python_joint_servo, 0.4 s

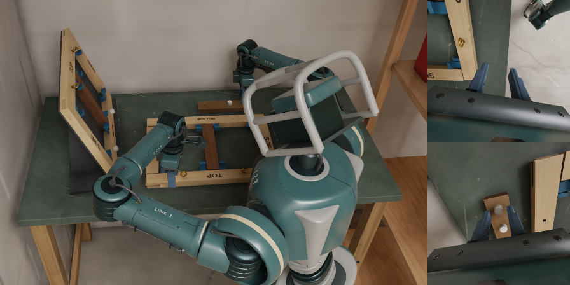R joints 80 62 -81 58 -94 88 134, 507 -534 52, -1 0 -100, -67 74 1, 32. L joints 98 17 -94 99 -83 87 -70, 414 10 117, -1 0 -100, -49 87 1, 40. Torso joints 385. Base. Camera -212 761 1149, 40 -62 -67, -82 -57 4
right.servo_j([1.396, 1.083, -1.420, 1.018, -1.637, 1.532, 2.332])
right.gripper.move(0.032)
left.servo_j([1.705, 0.303, -1.647, 1.727, -1.444, 1.519, -1.215])
left.gripper.move(0.040)
torso.move(0.385)
base.move(0.000, 0.000, 0.000)

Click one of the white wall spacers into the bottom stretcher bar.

right.servo_j([1.390, 1.083, -1.420, 1.022, -1.640, 1.522, 2.331])
